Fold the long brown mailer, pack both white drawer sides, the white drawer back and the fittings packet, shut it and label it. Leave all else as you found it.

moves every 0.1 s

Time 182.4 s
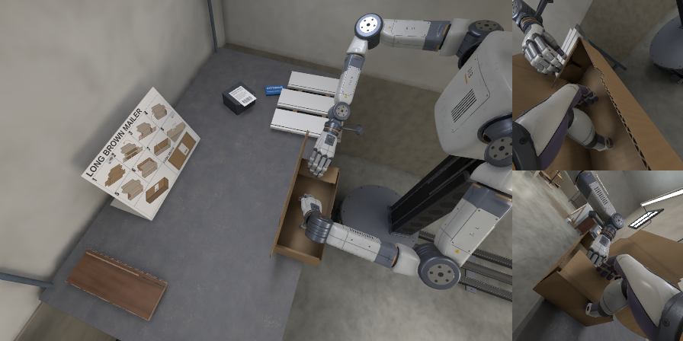C560 R562723384467588467479459411069t515507625i521595625m504587625r488587621l473588609e606650489 L548741343475596510467501405081t514502624i520406625m504406625r487405621l473406607e623691287

Rm501494500
hold
hold
R497502492503500499500t501524498i499482500m501496500
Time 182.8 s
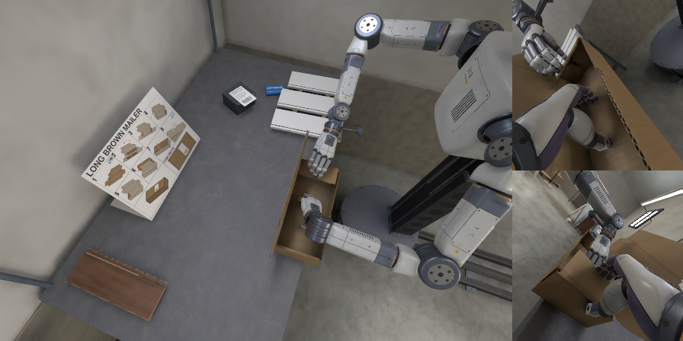C560 R562723384467589467479459411069t515507625i522595625m504587625r488586621l473588609e606649488 L548741343475596510467501405081t514502624i520406625m504406625r487405621l473406607e623691287

R496503490506501498500t500508500i500494501m500498500
R496507491506501497500t500501500i500499500m500499500
R497512495506500498500t500501500i500499500
R499515499507501498500
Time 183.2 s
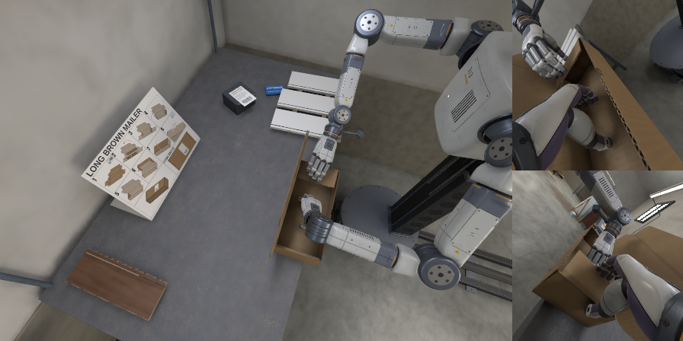C560 R561725382469592476477468408071t514505624i522594625m504587625r488586621l473588609e601641480 L548741343475596510467501405080t514501624i520406625m504406625r487405621l473406607e623691287

R500515501508502499500t501500500i499495500r500501500l500501500
R501512503509502499500
R502510505510502499500i500495500m500496501r500498500l500498500
R501507506509502501500i500495500
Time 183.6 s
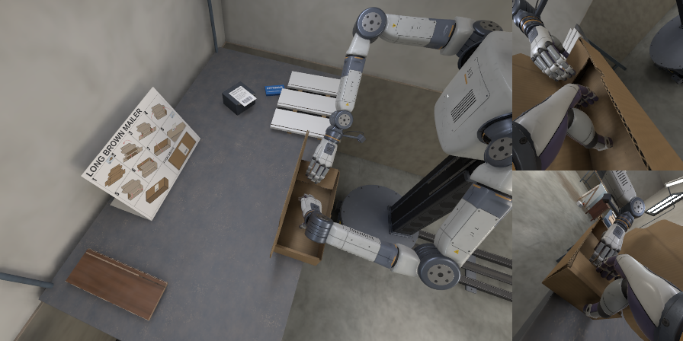C560 R562729383470594488474479406069t515505624i521591625m504587625r488586621l473588609e597633471 L548741343475596510467501405080t514501624i520406625m504406625r487405621l473406607e623691287

R501507506507502502500t500504500i500498500m500499500r500497500l500497500e497488486
R501506506505501502500t500508500i500496500m501498499e499496495
R501506506504501502500t500508500r500498500l500499500e499499496
R501504504503500503500t500506500i500494501m500496500r500498500l500498500e500500500
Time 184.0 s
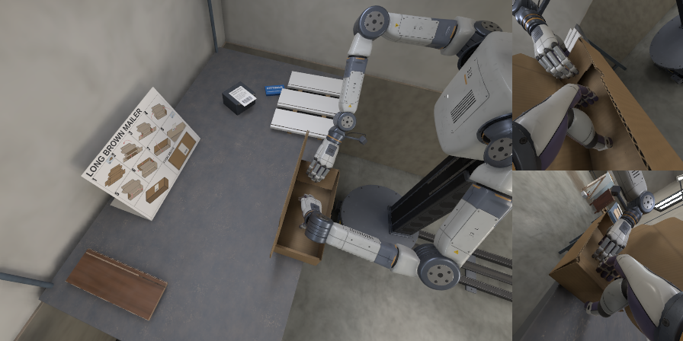C560 R563731386466594496472486405062t515511625i521590625m504586625r488583621l473585609e597630467 L548741343475596510467501405080t514501624i520405625m504406625r487405621l473406607e623691287

R501504502502500503500t500505500i500493501m500495500r500497500l500497500e500503500
R500504501502500502500t500504500i500493500m500495500r500497500l500497500e500506503
R499502500501500502500t500504500i500493500m500496500r500497500l500497500e501504502
Rt500503500i500493500m500496500r500497500l500497500e500504503
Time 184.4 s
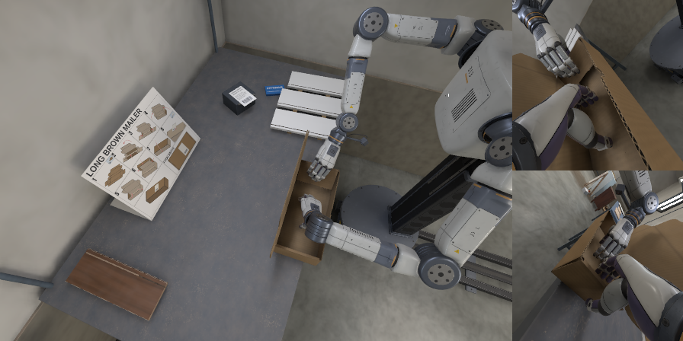C560 R563732386462593498473487405053t515516625i521587625m504582625r488580621l473582609e597632468 L548741343475596510467501405080t514501624i520405625m504406625r487405621l473406607e623690287

Rt500503500i500493500m500496500r500496500l500497500
Rt500503500i500493500m500495500l500497500
Rt500503499i500493499r500497500l500497500
Rt500503499i500493499m500495499r500497500l500497500
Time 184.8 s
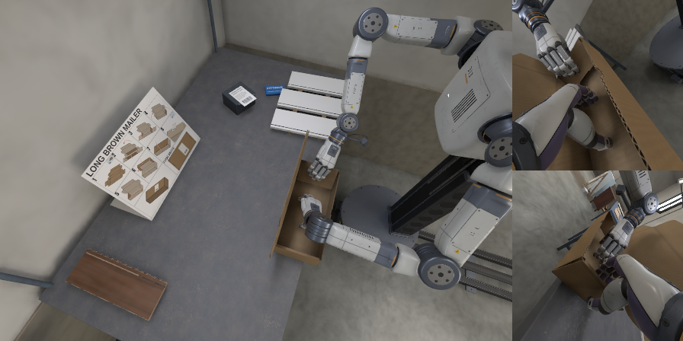C560 R563732386462592498473487405046t515520624i521583625m504579626r488576622l473578609e597632468 L548741343475596510467501405080t514501624i520405625m504406625r487405621l473406607e623691287

Rt500503499i500493499m500495499r500497500l500497500
Rt500503500i500494500r500497500
Ri500494500m500496500l500498500
Rt500502500i500494500m500496500r500498500l500498500
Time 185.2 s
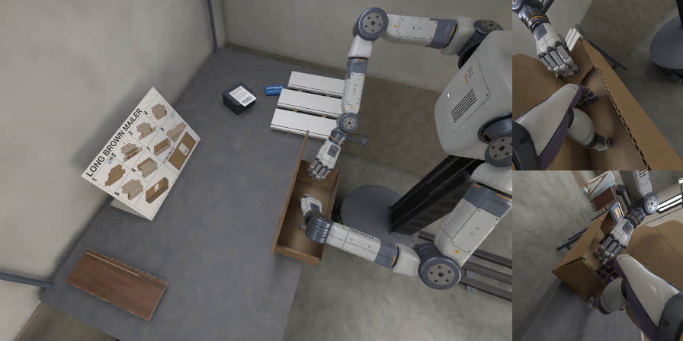C560 R563732386462592498473487405040t516523624i521580625m504576625r488573622l473575609e597632468 L548741343475596510467501405080t514501624i520405625m504406625r487405621l473406607e623691287

R498501501501500500500t500502500i500494500m500496500r500498500l500498500
R498502501502501503500t500502500i500494500m500496500r500498500l500498500
R497504502504501506500t500502500i500494500m500496500r500498500l500498500e500507500
R496508501505501507500t500503499i500494499m500496499r500498500l500498500e500513499
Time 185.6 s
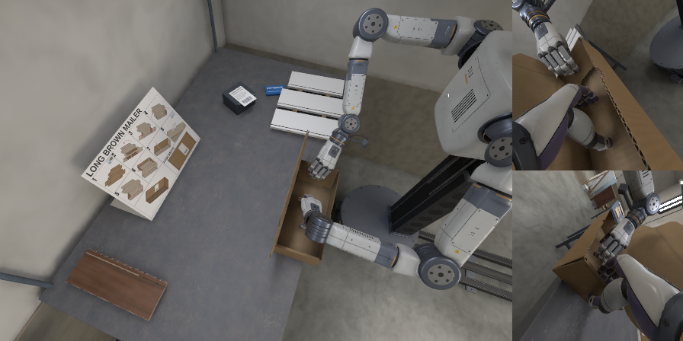C560 R563732386458591501473488404035t516525624i521577625m504573626r488570621l473572609e597633468 L548741343475596510467501405080t514501624i520405625m504406625r487405621l473406607e623691287

R493512500506502507500i500494499m500496499r500497500l499497500e499514494
R492514499507503507500t499496501i500496500m501500500r500503500l499503500e499517492
R493515498507503506500i500497501e499517491
R495510499505501504500t499494502i500497501e500512495
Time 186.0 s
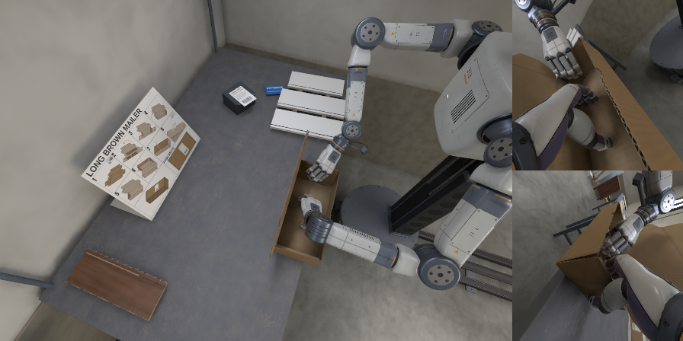C560 R561737387450586510471494405034t515524624i521574625m504571625r488571622l472573609e596639465 L548741343475596510467501405081t514501624i520406625m504406625r487405621l473406607e623691287

R497505499502500502500t500498500m500501500e500505497
Ri500496500e500500499
hold
hold
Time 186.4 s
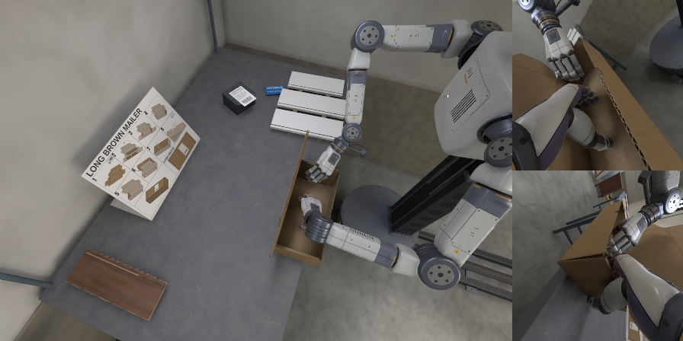C560 R561738386448585512471495405036t515522624i521572626m504572625r488573621l472575609e596641464 L548741343475596510467501405080t514501624i520405625m504406625r487405621l473406607e623691287

Rt500505500i500496499m500495500r500495500l500495500
Ri500498499l500494500
Rm500495500r500495500
Rt500499500i500499500m500495500r500495500l500495500
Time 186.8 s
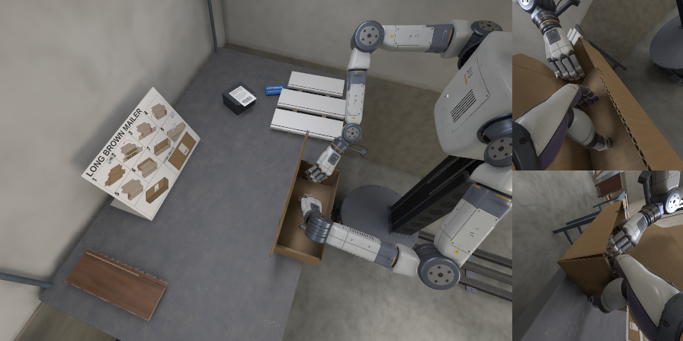C560 R560738386448585512471495405030t515525624i521572625m504568625r488568621l472569609e596641464 L548741343475596510467501405080t514501624i520405625m504406625r487405621l473406607e623691287

Rt500505499i500496500m500499500
Rt501518495i500490498m500496498
Rt503529490i499485496m500494497
R498501500t503531488i499484495m500492497
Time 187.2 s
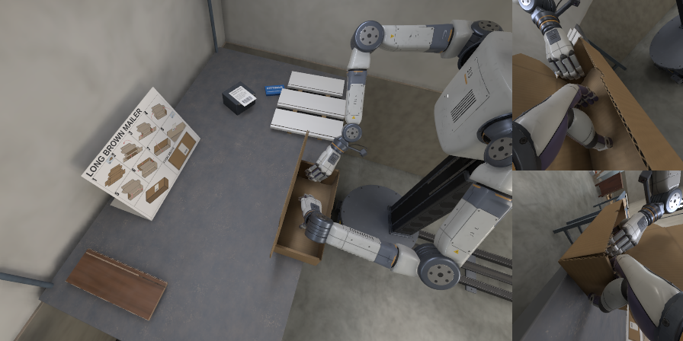C560 R560738387448585512470496405022t515529623i521567625m504565624r488564621l472566609e596641464 L548741343475596510467501405081t514501624i520406625m504406625r487405621l473406607e623691287

Rt503529489i499485496m500493498r500499500l500499500
R499501500496497501500r500498500e505513517
R500501503493495502500e511526532
R500501504494496502500
